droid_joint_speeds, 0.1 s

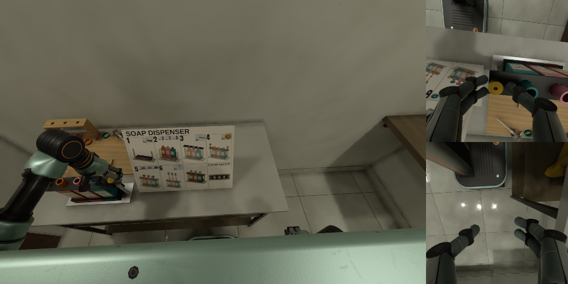R joints -58 31 134 17 -72 22, 129 -303 818, 0 0 -100, 100 0 0, 59, tips 0 -39 145, 12 38 146, -12 38 146. L joints -6 48 123 50 -107 -61, 366 365 963, 0 0 -100, -6 100 0, 30, tips 0 24 146, 12 -23 147, -12 -23 147. Torso joints 796. Base. Camera 122 -3 1545, 56 -3 -83, -5 -100 0

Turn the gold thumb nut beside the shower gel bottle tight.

[0.00, 0.00, 0.00, 0.00, 0.00, 0.00, 0.52, 0.000, 0.000, 0.000, 0.000, 0.000, 0.000, 0.000, 0.000, 0.000, -0.01, 0.02, 0.00, 0.02, 0.02, 1.95, 0.76, 0.000, 0.000, 0.000, 0.000, 0.000, 0.000, 0.000, 0.000, 0.000, 0.000, 0.000, 0.000, 0.00]
